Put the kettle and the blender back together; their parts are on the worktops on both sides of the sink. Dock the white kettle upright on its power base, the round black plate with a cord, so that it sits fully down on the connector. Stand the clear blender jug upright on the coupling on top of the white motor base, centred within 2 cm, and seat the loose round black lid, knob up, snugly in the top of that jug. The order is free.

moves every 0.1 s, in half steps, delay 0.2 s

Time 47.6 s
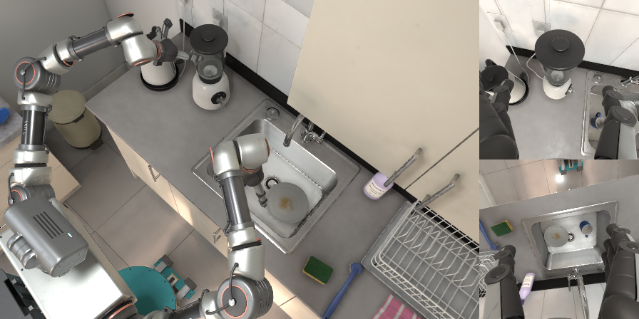C564 R514759357500600500433500574126t500425645i523574647m500574647r477574647e511717273 L458745476543564564583500445126t500575645i523398629m500426647r477398629e354730432

hold
L500500500
hold
hold
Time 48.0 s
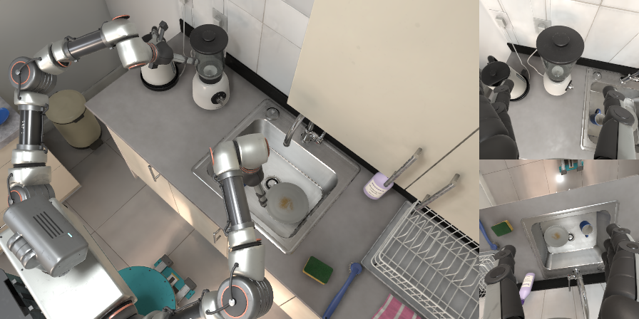C564 R515759358500600500433500574126t500425645i523574647m500574647r477574647e511717273 L456744473542564564583500445126t500576645i523398629m500426647r477398629e351730432

hold
hold
hold
hold
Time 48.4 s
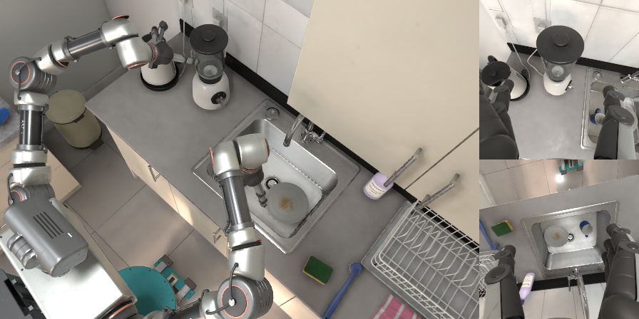C564 R514759357500600500433500574126t500425645i523574647m500574647r477574647e511717273 L456744473542564564583500445126t500576645i523398629m500426647r477398629e351730432

hold
hold
hold
hold
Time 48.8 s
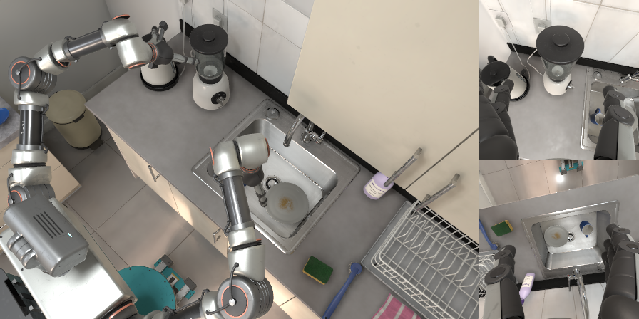C564 R515759358500600500433500574126t500425645i523574647m500574647r477574647e511717273 L456744473542565564583500445126t500576645i523398629m500426647r477398629e351730432

done
